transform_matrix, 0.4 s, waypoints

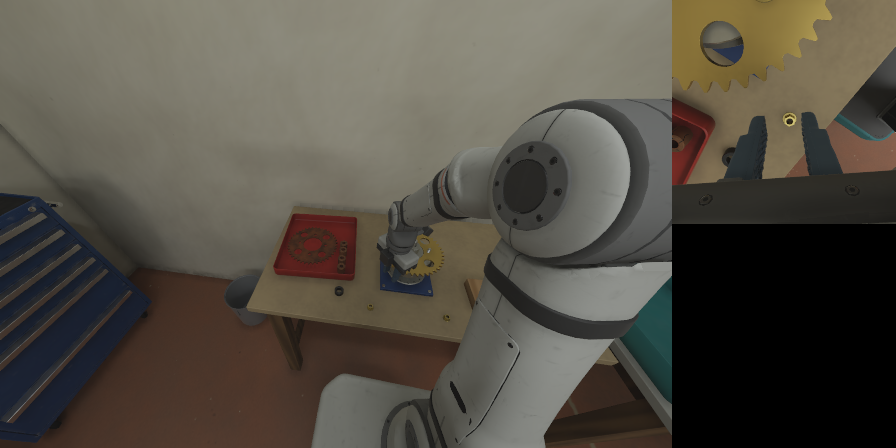R 426 73 147, 1 -1 -100, -77 -64 0, 28. Base. Head 10 42. Camera 5 165 703, 73 13 -67, 18 -98 0
matrix: 0.643 -0.766 0.009 0.426 -0.766 -0.643 -0.005 0.073 0.010 -0.004 -1.000 0.147; gripper: 0.028
base: 0.000 0.000 0.000
head: 0.176 0.734

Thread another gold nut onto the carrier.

matrix: 0.987 -0.161 0.005 0.388 -0.161 -0.987 0.003 0.114 0.004 -0.004 -1.000 0.074
head: 0.174 0.732
